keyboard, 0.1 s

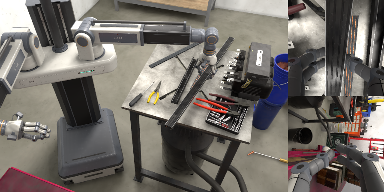R -417 853 595, 91 41 8, 41 -91 3, 2, tips 0 -11 145, 12 9 146, -12 9 146. L 319 938 1038, 2 100 -2, -85 3 53, 29, tips 0 22 145, 12 -24 146, -12 -24 146. Camera 1010, -1 73 69, 100 2 0

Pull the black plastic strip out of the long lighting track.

L> a9 r4 s13 q4 x15
